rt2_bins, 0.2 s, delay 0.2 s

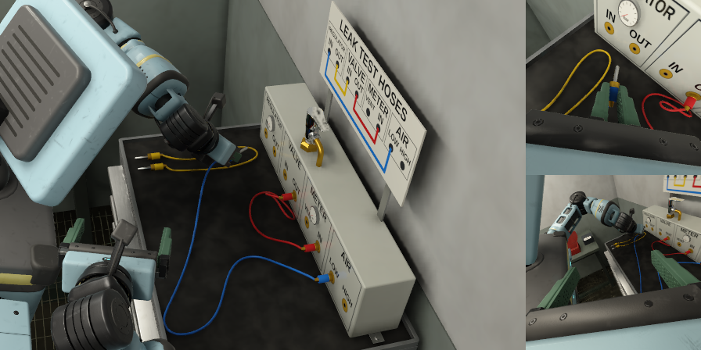R 269 -153 344, 28 91 -29, 95 -31 -5, 110. L 558 276 78, 60 35 -72, 50 -87 -1, 13. Camera 203 -826 1072, 27 69 -67, 95 -29 9

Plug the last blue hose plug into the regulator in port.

0 128 128 128 128 128 128 0 132 149 125 128 128 98 254
